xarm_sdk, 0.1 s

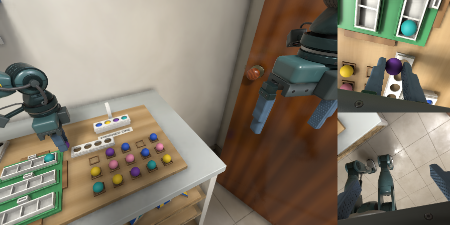R 323 -258 255, 0 0 -100, 0 -100 0, 110. L 490 263 91, 1 0 -100, 94 34 1, 26. Base. Camera 116 -10 449, 81 -10 -58, -12 -99 0
right.set_servo_cartesian([323.3, -258.3, 255.4, -179.9, 0.0, 0.0])
right.set_gripper_position(850)
left.set_servo_cartesian([490.5, 262.7, 91.3, 179.5, 0.2, 110.1])
left.set_gripper_position(199)
base.move(0.0, 0.0, 0.0)

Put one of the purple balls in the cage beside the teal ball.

right.set_servo_cartesian([323.5, -258.1, 255.8, -180.0, 0.0, 0.0])
left.set_servo_cartesian([480.5, 311.1, 85.7, 179.5, 0.1, 110.1])
left.set_gripper_position(184)
